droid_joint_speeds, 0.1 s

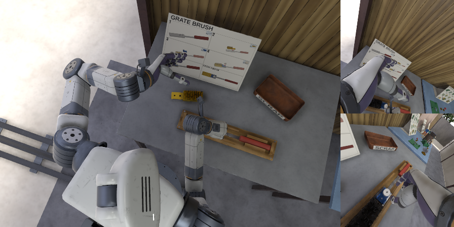R joints 5 -2 -30 115 -41 -112 77, 443 -140 106, 10 2 -99, 44 -90 2, 20, tips 15 22 124, 15 72 125, 6 43 74, -10 40 66, -21 39 60. L joints 53 36 -38 144 34 -94 139, 478 62 451, 44 -83 -35, -80 -54 27, 96, tips 15 12 123, 21 -106 124, 4 -106 125, -13 -107 122, -28 -104 102. Torso joints 838. Base. Camera 121 -81 1300, 22 12 -97, 50 -86 1

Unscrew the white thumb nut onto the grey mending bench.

[0.13, -0.15, 0.09, -0.46, -0.05, -0.12, 0.24, 0.77, 0.000, 0.000, 0.000, 0.000, 0.000, 0.000, 0.000, 0.000, 0.000, 0.000, 0.000, 0.000, 0.000, 0.000, 0.000, 0.00, 0.03, 0.04, 0.03, 0.04, 0.00, 0.00, 0.00, 0.000, 0.000, 0.000, 0.000, 0.000, 0.000, 0.000, 0.000, 0.000, 0.000, 0.000, 0.000, 0.000, 0.000, 0.000, -0.005, 0.000, 0.000, 0.00]
